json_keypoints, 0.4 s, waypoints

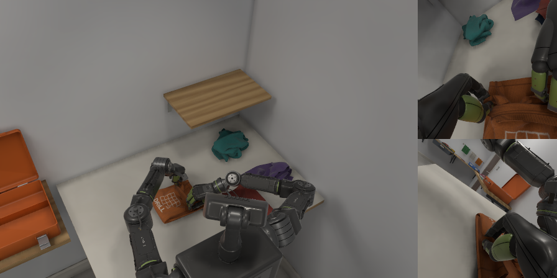R 441 -134 31, 13 41 -91, 27 86 43, 0, tips 16 49 120, 17 61 126, 4 55 124, -13 52 122, -28 54 110. L 590 -135 35, -4 7 -100, -47 88 8, 0, tips 17 -46 121, 18 -60 126, 5 -56 125, -12 -52 122, -28 -54 109. Base. Camera -413 395 1429, 59 -41 -70, -53 -85 5
{"right": {"points": [425.9, -182.4, 139.3, 438.4, -142.3, 26.5, 443.7, -125.0, 35.0], "thumb": [15.7, 48.6, 120.3], "index": [16.8, 61.2, 126.0], "middle": [3.5, 54.8, 123.8], "ring": [-12.8, 52.4, 122.0], "little": [-27.9, 53.7, 109.5]}, "left": {"points": [594.4, -143.7, 154.3, 585.3, -126.5, 35.5, 594.6, -144.1, 33.9], "thumb": [16.9, -46.2, 121.2], "index": [18.0, -60.2, 125.9], "middle": [4.5, -55.7, 124.6], "ring": [-12.5, -51.8, 121.8], "little": [-27.8, -53.5, 109.1]}, "base": [0.0, 0.0, 0.000]}

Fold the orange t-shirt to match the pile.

{"right": {"points": [426.3, -185.8, 140.0, 435.8, -155.2, 22.5, 447.0, -118.8, 40.3], "thumb": [14.9, 25.8, 124.3], "index": [20.8, 67.3, 124.9], "middle": [3.8, 67.9, 124.8], "ring": [-12.8, 67.8, 122.0], "little": [-27.8, 66.9, 109.5]}, "left": {"points": [594.4, -147.6, 154.3, 580.2, -121.0, 36.3, 599.7, -157.6, 33.0], "thumb": [15.0, -25.9, 124.2], "index": [20.7, -67.7, 125.5], "middle": [4.4, -67.7, 125.1], "ring": [-12.5, -68.7, 122.2], "little": [-27.5, -67.8, 109.1]}, "base": [0.1, 0.0, 0.000]}
